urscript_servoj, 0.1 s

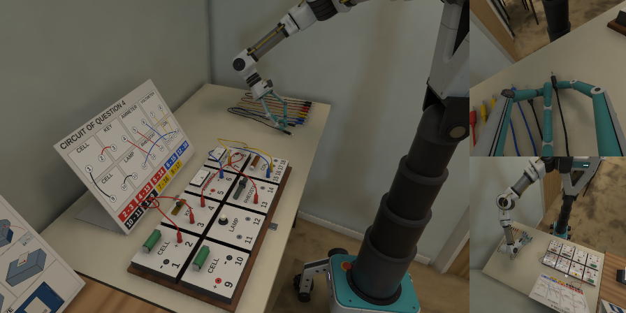R joints 65 46 -106 58 122 -88 -9, 372 -389 21, -62 35 -70, 78 32 -53, 20, tips 0 -2 198, 23 13 199, 18 -10 178. Torso joints 517. Base. Camera 444 753 711, 9 -79 -60, -99 -12 0
servoj([1.1262, 0.8102, -1.8505, 1.0155, 2.1224, -1.5374, -0.1589])
rq_move(226)
set_thumb([0.000, -0.002, 0.198])
set_index([0.023, 0.013, 0.199])
set_middle([0.018, -0.010, 0.178])
set_torso([0.517])
set_base([0.000, 0.000, 0.0000])

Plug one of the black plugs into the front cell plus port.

servoj([1.1341, 0.8192, -1.8798, 0.9507, 2.0902, -1.5882, -0.2877])
set_torso([0.518])
set_base([0.000, 0.000, 0.0002])
